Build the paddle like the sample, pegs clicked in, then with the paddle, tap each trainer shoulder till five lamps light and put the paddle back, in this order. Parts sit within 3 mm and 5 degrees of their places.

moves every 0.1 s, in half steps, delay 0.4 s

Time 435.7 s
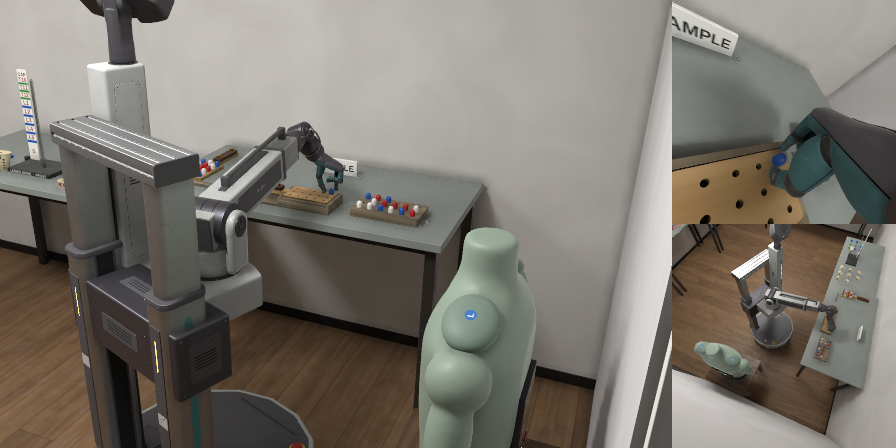C523 R500701803500600500593500537011t514527622i515569623m506536585r492531577l482532569e467655766

R600500491
R592504492
R567522494
R539538495
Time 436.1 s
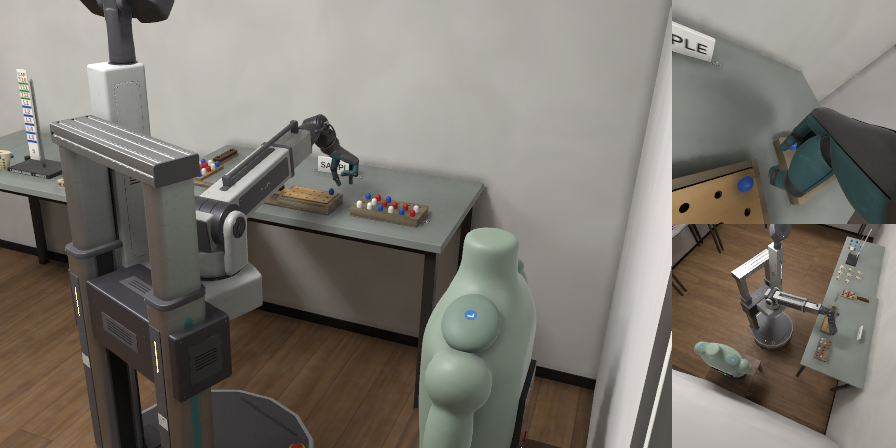C523 R515696802500600500593501537011t515527622i515569623m506536587r491532578l482532570e478650766

R516542498
R504536500
R500528500
R500518500
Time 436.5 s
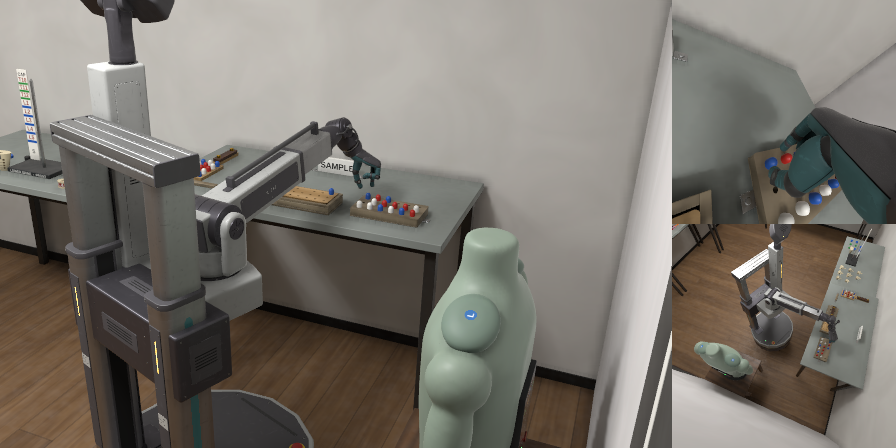C523 R531699801499600500593501537011t515527622i515569623m506536587r491532578l482532570e493651766

R502510499
R502504499
hold
hold
